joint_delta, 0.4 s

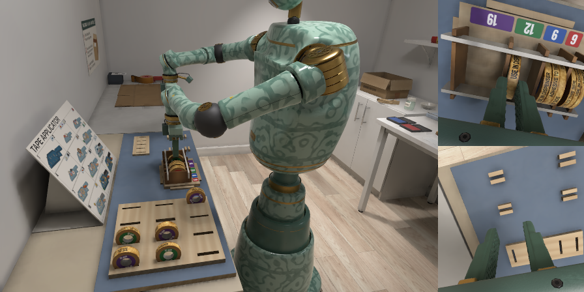R joints 65 66 -67 106 112 -109 71, 431 -364 175, -1 -1 -100, -4 100 -1, 30. L joints 70 2 -86 80 99 -108 114, 426 -53 102, 0 0 -100, -4 100 0, 12. Torso joints 381. Base. Camera 448 948 602, -17 -89 -43, -99 17 4

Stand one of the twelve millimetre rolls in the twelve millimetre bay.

L494499499493489508491497 B500500500
